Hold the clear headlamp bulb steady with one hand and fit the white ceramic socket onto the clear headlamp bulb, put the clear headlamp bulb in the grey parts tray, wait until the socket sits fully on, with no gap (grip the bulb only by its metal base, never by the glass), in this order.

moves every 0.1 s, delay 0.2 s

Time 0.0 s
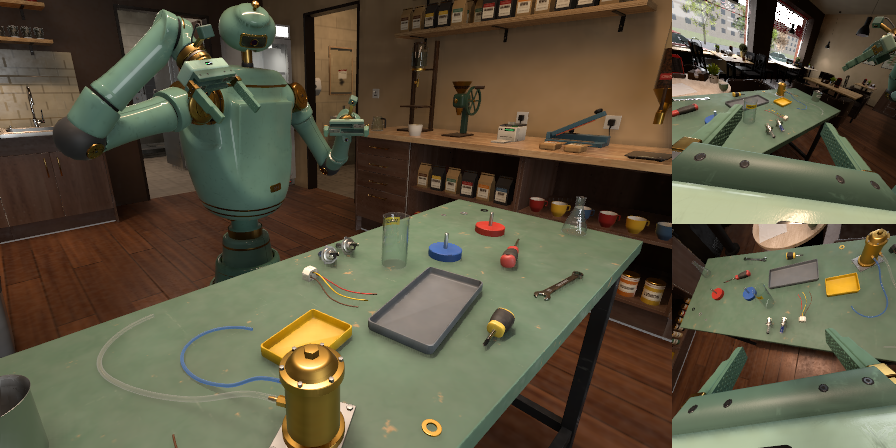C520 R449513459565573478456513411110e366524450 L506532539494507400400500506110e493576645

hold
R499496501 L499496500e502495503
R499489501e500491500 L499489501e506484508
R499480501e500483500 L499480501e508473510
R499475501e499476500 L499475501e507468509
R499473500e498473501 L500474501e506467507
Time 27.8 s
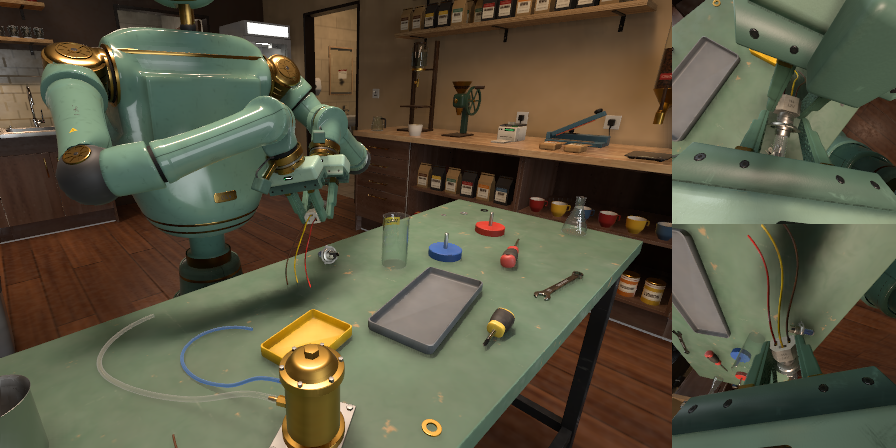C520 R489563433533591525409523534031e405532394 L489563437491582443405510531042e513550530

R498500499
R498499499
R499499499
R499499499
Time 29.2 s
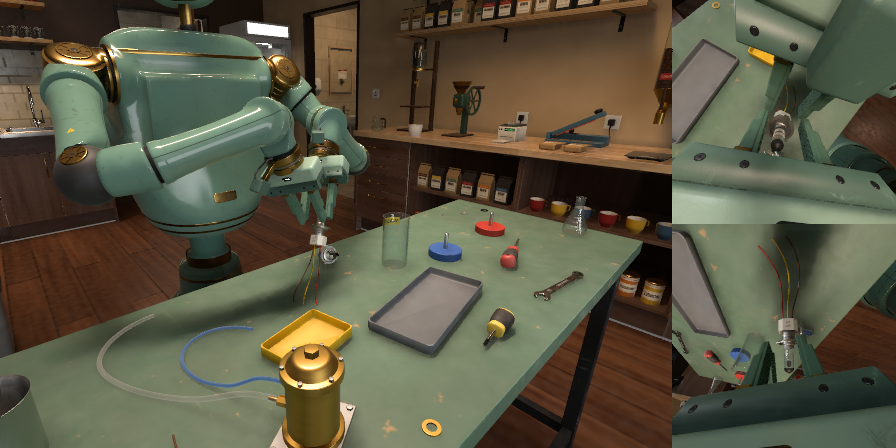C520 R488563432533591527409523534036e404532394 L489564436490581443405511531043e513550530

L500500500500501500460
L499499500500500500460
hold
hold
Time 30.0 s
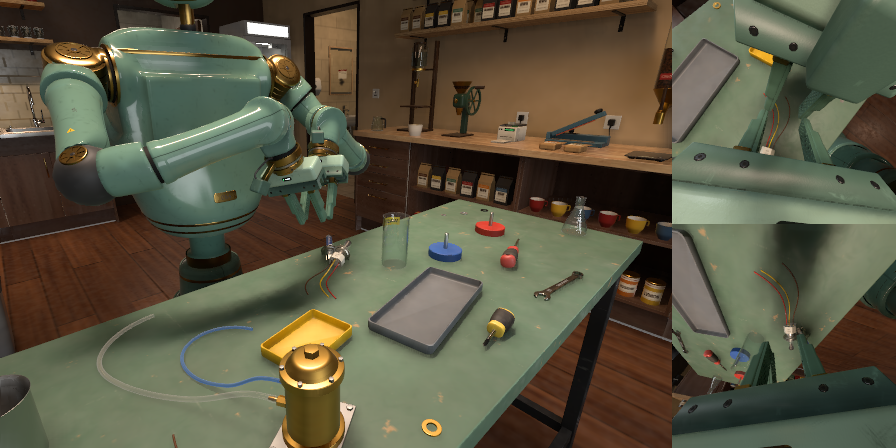C520 R488563432533591527409523533037e404532394 L488564436491581443405511530044e513550530

hold
hold
hold
hold
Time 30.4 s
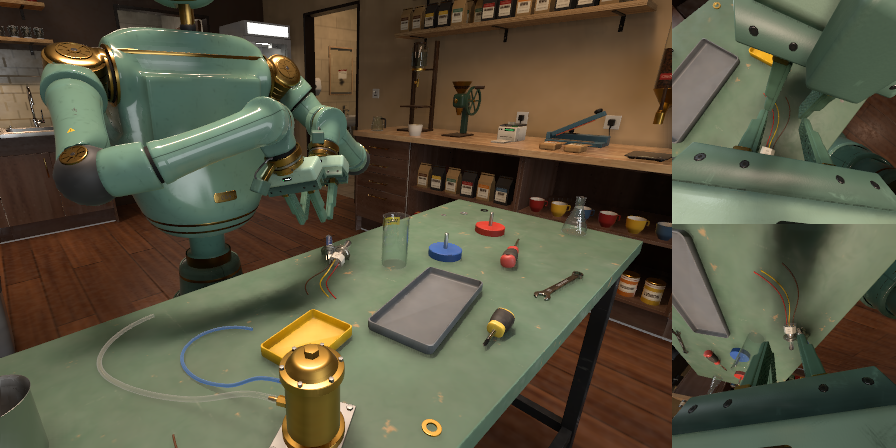C520 R488563432533591527409523533037e404532394 L489564436491581443405511531044e513550530

hold
hold
hold
hold
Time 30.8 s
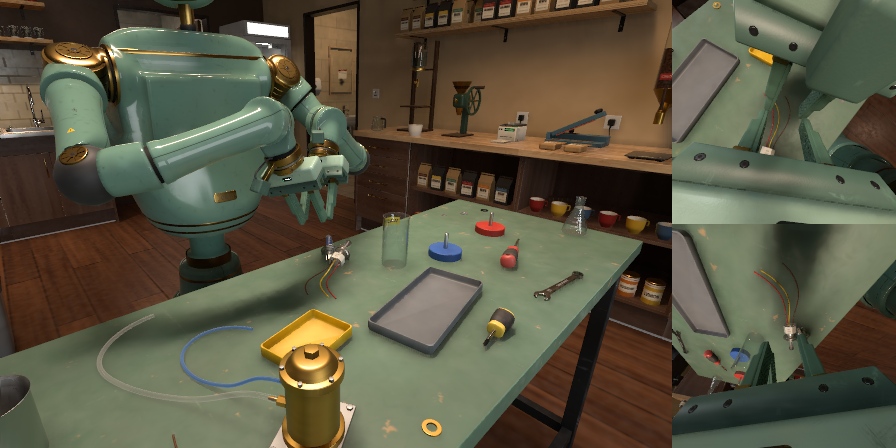C520 R488563432533591527409523533037e404532394 L489564436491581443405511531044e513550530

hold
hold
hold
hold
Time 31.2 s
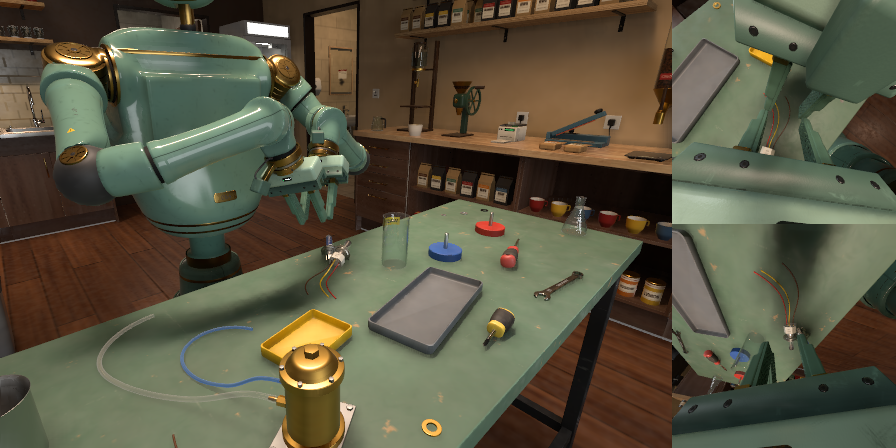C520 R488563432533591527409523533037e404532394 L489564436491581443405511531045e513550530

hold
hold
hold
hold
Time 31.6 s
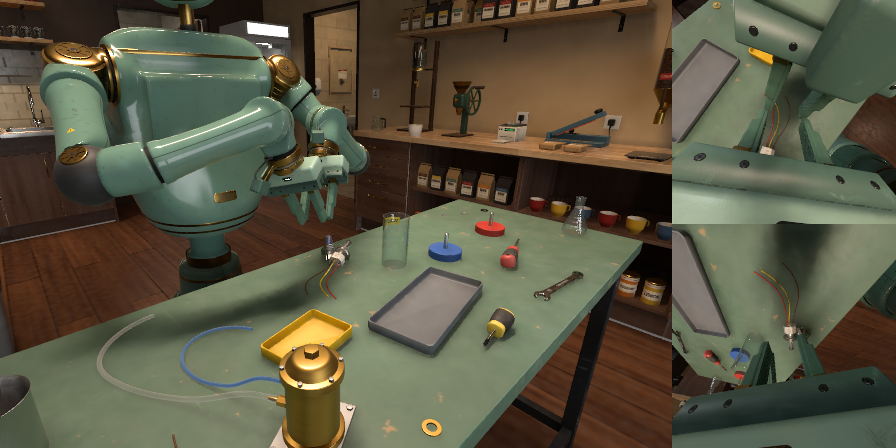C520 R488563432533591527409523533037e404532394 L489564436491581443405511531045e513550530

hold
hold
hold
hold
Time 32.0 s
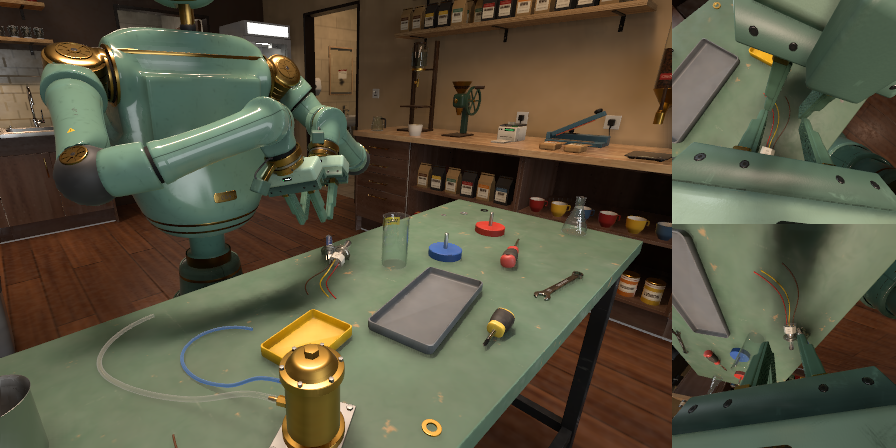C520 R488563432533591527409523533037e404532394 L489564436491581443405511531045e513550530

hold
hold
hold
hold
